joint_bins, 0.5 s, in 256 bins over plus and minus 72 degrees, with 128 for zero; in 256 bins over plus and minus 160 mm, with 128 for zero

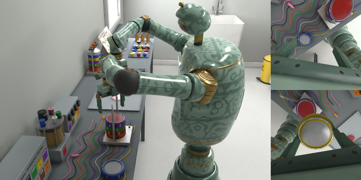R joints 118 27 -105 101 139 -97 44, 449 -94 315, 0 1 -100, 83 -56 0, 97. L joints 114 32 -107 107 132 -97 50, 438 127 276, -1 2 -100, -78 -63 -1, 105. Torso joints 370. Base. Camera 198 1210 920, 10 -89 -45, -99 -11 -1

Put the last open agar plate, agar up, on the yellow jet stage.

125 107 130 113 130 130 132 204 110 153 122 138 100 139 118 245 128 128 128 128
